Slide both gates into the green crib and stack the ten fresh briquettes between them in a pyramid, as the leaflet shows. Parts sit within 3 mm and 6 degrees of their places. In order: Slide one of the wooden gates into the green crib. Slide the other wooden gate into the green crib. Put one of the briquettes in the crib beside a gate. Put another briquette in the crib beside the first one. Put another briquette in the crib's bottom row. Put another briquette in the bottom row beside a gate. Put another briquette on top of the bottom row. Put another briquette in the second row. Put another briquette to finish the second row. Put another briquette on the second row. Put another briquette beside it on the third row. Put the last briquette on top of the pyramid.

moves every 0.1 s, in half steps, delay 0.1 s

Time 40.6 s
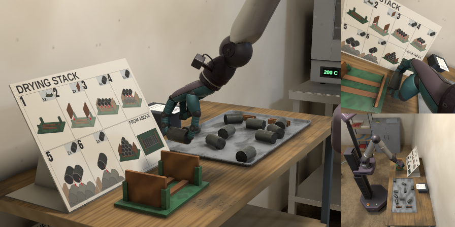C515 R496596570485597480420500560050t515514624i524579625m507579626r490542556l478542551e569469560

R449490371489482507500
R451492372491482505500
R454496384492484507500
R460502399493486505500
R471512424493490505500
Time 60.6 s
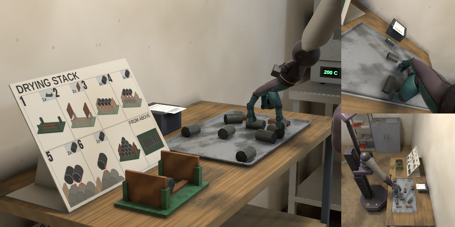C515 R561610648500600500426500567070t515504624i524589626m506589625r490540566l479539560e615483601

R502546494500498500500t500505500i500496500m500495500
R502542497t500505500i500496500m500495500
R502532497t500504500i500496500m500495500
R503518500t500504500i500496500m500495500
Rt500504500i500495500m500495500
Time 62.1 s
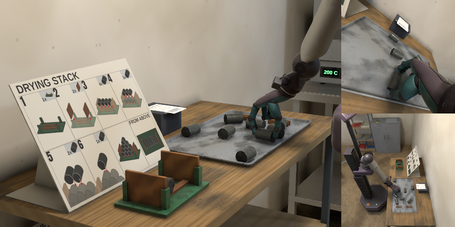C515 R561616648500600500425500567050t515513624i523578625m506578625r490540561l479539556e613484603

R472402458502496497500
R451414430505492497500r500501497l500501498
R430442404507492495500
R420466391507492495500
R415482385507492495500r500501499l500501498
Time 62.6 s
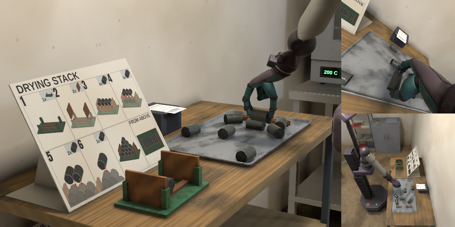C515 R553600637503600503423500564050t515513624i524578625m506578625r490541558l479540553e603471587

R414486383507492495500
R417488383507492495500
R417490383507492495500r499501499l500501499
R417490383507492495500
R417490383507492495500
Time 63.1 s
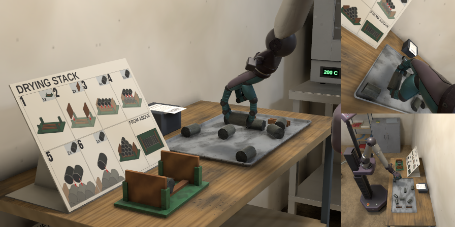C515 R536598614506600507420501560050t515513624i524578625m506578625r490542556l478541551e580466565

R417492383508492493500
R417492383509490495500
R417492383508490496500
R415492382508490496500
R415492382507492495500
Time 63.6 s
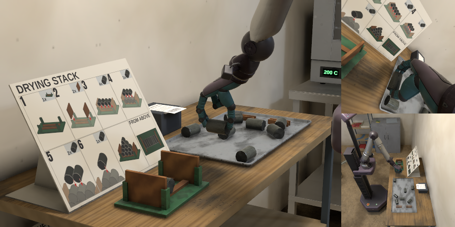C515 R519596591509599513416500555050t515513624i524578625m506578625r490542556l478542550e566467538

R413492381507492495500
R412490379508492496500
R413490378508490496500
R418492384507490498500
R428496394507492498500
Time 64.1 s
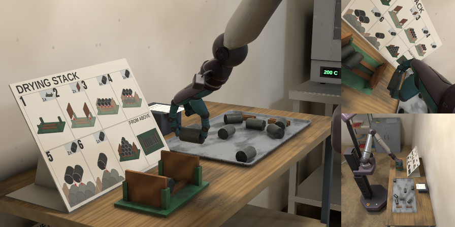C515 R502595567512598519414501550050t515513624i524578625m506578625r490542556l478542550e563478504

R442506416506494499500
R457514438506494499500
R473518460
R486518479
R495512491
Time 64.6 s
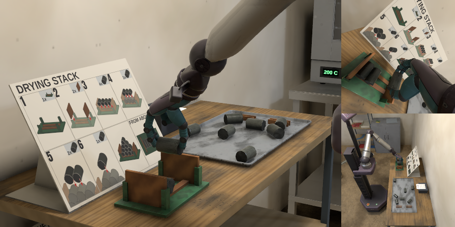C515 R491597553512597523412500547050t515513624i524578625m506578625r490542556l478542550e563488489

hold
hold
hold
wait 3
R505498504
hold
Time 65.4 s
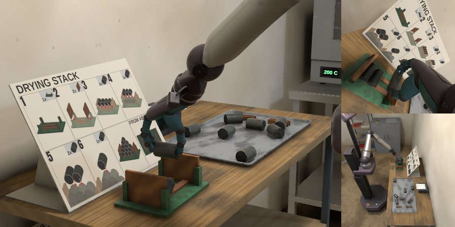C515 R491598552512597523411500546050t515513624i524578625m506578625r490542556l478542550e562489489

hold
hold
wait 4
R503510500
R503526500
R504552498498502499500
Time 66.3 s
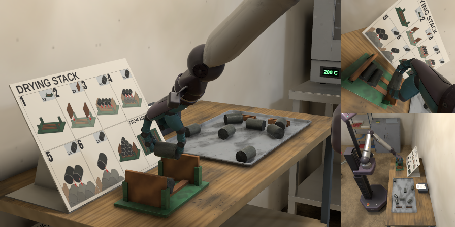C515 R491599552512597523411500546050t515513624i524578625m506578625r490542556l478542550e561490489

R502572497
R501576496
R500568497
R501548498
R503532500
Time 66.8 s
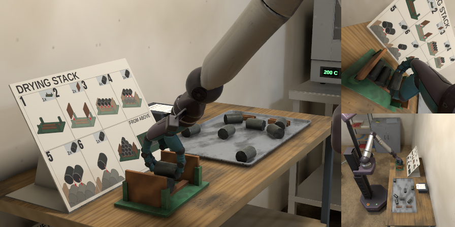C515 R491613552513597522412501547050t515513624i524578625m506578625r490542556l478542550e554497490

R503516500
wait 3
Rt500508500i500496500m500496500
Rt501500500i500499500m500499500
Rt500498500i500502500m500502500
Rt500496500i500504500m500504500
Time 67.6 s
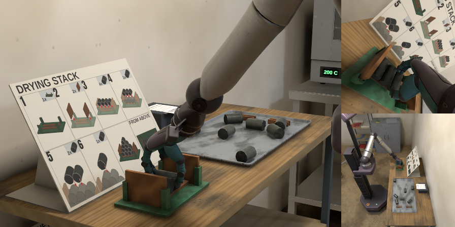C515 R491616552513597522412501547053t515511624i524579625m506579625r490542556l478542550e553499490

Rt500490500i500512500m500512500r500499502l500499501
Rt500490500i500512500m500512500r501497503l501498505
Rt500494500i499508500m500508500r500499506l500499504
Rt500499500i499502500l501498504
R502490501r500500504l501499504
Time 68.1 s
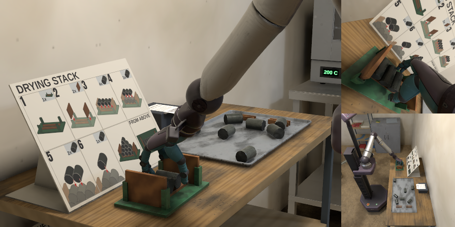C515 R491616552513597522412501547075t515502624i524592625m506591625r490540561l478540555e553499490

R502476501r500500502l501499504
R502450501r500500502
R504420501r500500502
R510402516r500500502l500500501
R526400541499500502500
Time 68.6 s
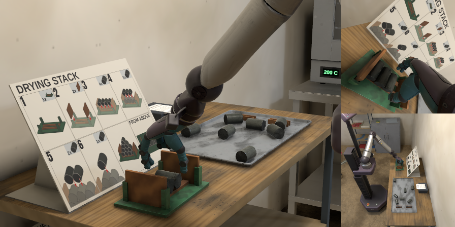C515 R491605552512597522412501547074t515502624i523591626m506591625r490540565l479539559e558492490

R541422574r500500501
R556456600496502502500
R563486616
R567502625496502502500
R569506626496502502500
